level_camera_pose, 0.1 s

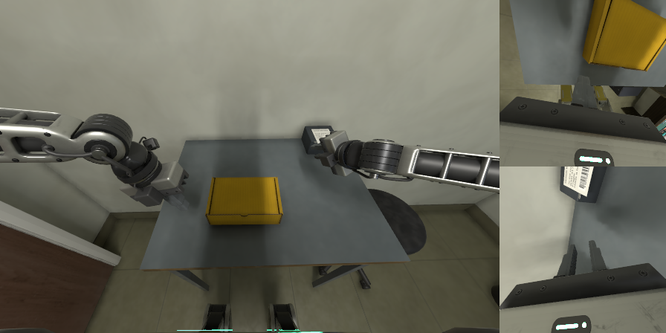R 216 364 393, -20 62 76, 46 74 -49, 24. L -161 361 201, 28 96 0, 96 -28 1, 0. Base. Head 0 48. Camera 1308, 0 74 67, 100 0 0
R554591348480562576546574451024 L460590300528596500596472501000 B500500500 E500500

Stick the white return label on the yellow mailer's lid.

R556591349481560578542577451024
